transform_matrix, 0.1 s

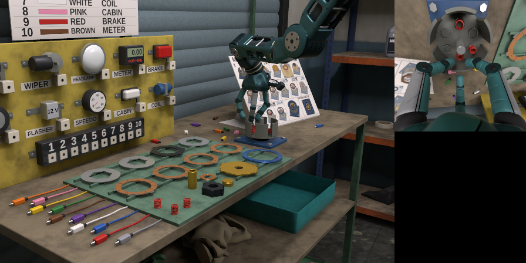R 499 -206 81, 6 6 -100, 50 86 9, 32, tips 0 -22 152, 17 10 153, -27 16 152. Base. Camera -205 1055 414, 57 -78 -26, -80 -60 1
matrix: -0.861 0.505 0.063 0.499 0.508 0.859 0.065 -0.206 -0.021 0.088 -0.996 0.081; gripper: 0.032; thumb: 0.000 -0.022 0.152; index: 0.017 0.010 0.153; middle: -0.027 0.016 0.152
base: 0.000 0.000 0.000

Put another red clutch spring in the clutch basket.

matrix: -0.870 0.490 0.055 0.497 0.493 0.868 0.061 -0.199 -0.018 0.080 -0.997 0.108; middle: -0.027 0.015 0.152
